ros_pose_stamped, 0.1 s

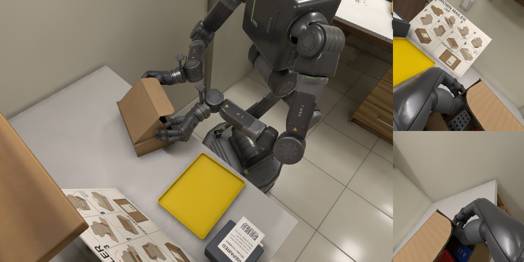R 528 -34 923, 83 48 -28, 50 -87 1, 0, tips 19 42 123, 24 57 126, 6 56 124, -10 42 56, -22 42 51. L 507 173 923, 92 -30 -27, -31 -95 -2, 0, tips 18 -41 124, 26 -56 127, 7 -55 125, -10 -43 56, -22 -42 51. Base. Camera 572 712 1664, -20 -55 -81, -94 33 1
right_pose: {position: {x: 0.5281, y: -0.0344, z: 0.9231}, orientation: {x: -0.772, y: -0.211, z: -0.581, w: 0.150}}
right_gripper: {position: 0.0000}
right_thumb: {thumb_x: 0.0187, thumb_y: 0.0423, thumb_z: 0.1231}
right_index: {index_x: 0.0238, index_y: 0.0571, index_z: 0.1264}
right_middle: {middle_x: 0.0060, middle_y: 0.0563, middle_z: 0.1242}
right_ring: {ring_x: -0.0098, ring_y: 0.0422, ring_z: 0.0561}
right_little: {little_x: -0.0222, little_y: 0.0421, little_z: 0.0510}
left_pose: {position: {x: 0.5070, y: 0.1729, z: 0.9233}, orientation: {x: 0.786, y: -0.131, z: 0.597, w: 0.090}}
left_gripper: {position: 0.0000}
left_thumb: {thumb_x: 0.0181, thumb_y: -0.0412, thumb_z: 0.1235}
left_index: {index_x: 0.0261, index_y: -0.0562, index_z: 0.1272}
left_middle: {middle_x: 0.0066, middle_y: -0.0554, middle_z: 0.1250}
left_ring: {ring_x: -0.0101, ring_y: -0.0425, ring_z: 0.0559}
left_little: {little_x: -0.0218, little_y: -0.0417, little_z: 0.0508}
base: {forward: 0.0000, left: 0.0000, turn_left: 0.000}

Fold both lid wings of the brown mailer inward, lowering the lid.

right_pose: {position: {x: 0.5303, y: -0.0341, z: 0.9249}, orientation: {x: -0.770, y: -0.212, z: -0.582, w: 0.151}}
right_thumb: {thumb_x: 0.0193, thumb_y: 0.0736, thumb_z: 0.1062}
right_index: {index_x: 0.0193, index_y: 0.0348, index_z: 0.1163}
right_middle: {middle_x: 0.0054, middle_y: 0.0406, middle_z: 0.1159}
right_ring: {ring_x: -0.0099, ring_y: 0.0419, ring_z: 0.0563}
right_little: {little_x: -0.0219, little_y: 0.0421, little_z: 0.0509}
left_pose: {position: {x: 0.5077, y: 0.1698, z: 0.9173}, orientation: {x: 0.791, y: -0.141, z: 0.586, w: 0.102}}
left_thumb: {thumb_x: 0.0207, thumb_y: -0.0737, thumb_z: 0.1064}
left_index: {index_x: 0.0182, index_y: -0.0320, index_z: 0.1161}
left_middle: {middle_x: 0.0046, middle_y: -0.0389, middle_z: 0.1157}
left_ring: {ring_x: -0.0103, ring_y: -0.0427, ring_z: 0.0559}
left_little: {little_x: -0.0212, little_y: -0.0412, little_z: 0.0510}
